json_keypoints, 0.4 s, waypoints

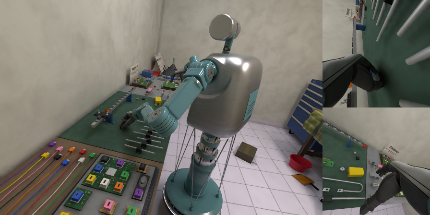R 437 -144 983, 0 0 -100, 100 0 0, 96, tips 15 -12 123, 21 106 124, 4 106 125. L 417 401 794, 31 54 -78, -87 49 0, 9, tips 14 -30 125, 15 -65 125, 6 -43 74. Base. Camera -285 946 1376, 55 -71 -44, -74 -66 14
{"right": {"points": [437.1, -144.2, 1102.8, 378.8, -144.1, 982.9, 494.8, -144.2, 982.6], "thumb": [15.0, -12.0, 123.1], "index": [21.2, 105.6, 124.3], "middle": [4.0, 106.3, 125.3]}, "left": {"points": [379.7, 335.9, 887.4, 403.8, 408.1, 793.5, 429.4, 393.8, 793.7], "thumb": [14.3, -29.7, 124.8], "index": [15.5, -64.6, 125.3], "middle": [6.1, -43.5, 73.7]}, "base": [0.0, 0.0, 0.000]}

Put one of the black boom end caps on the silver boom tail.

{"right": {"points": [436.9, -144.1, 1102.8, 378.9, -144.1, 982.8, 494.9, -144.1, 982.8]}, "left": {"points": [380.9, 337.9, 897.2, 407.9, 407.6, 802.8, 425.4, 397.9, 802.8], "thumb": [18.3, -58.7, 112.8], "index": [20.5, -37.6, 114.3], "middle": [6.1, -43.5, 69.1]}, "base": [-0.4, -0.4, 0.000]}
